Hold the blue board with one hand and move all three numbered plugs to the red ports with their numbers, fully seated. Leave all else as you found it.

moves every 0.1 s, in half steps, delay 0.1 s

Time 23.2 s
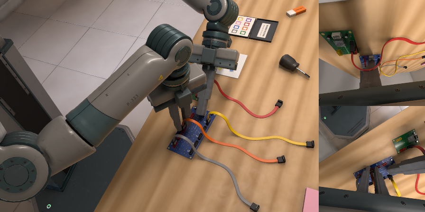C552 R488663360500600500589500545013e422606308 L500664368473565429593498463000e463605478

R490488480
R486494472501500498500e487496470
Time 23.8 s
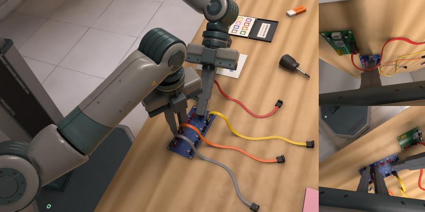C552 R485662355501600500589499545013e419606303 L500664368473565429593498463000e463605478

hold
hold
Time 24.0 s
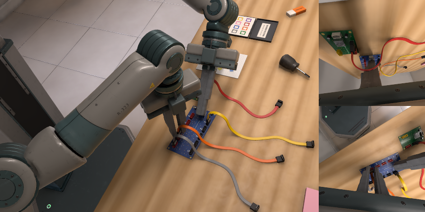C552 R485662355501600500589499545013e418606302 L500664368473565429593498463000e463605478

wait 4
R503502499
hold
hold
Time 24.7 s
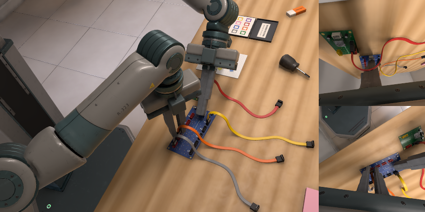C552 R485662355501600500589499545013e418606302 L500664368473565429593498463000e463605478

R501500498
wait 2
R500502500
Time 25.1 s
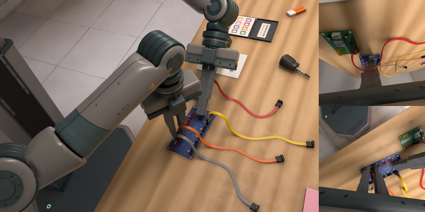C552 R485662354501600500589499545013e418606302 L500664368473565429593498463000e463605478

R499504502501500498500
hold
R500506500
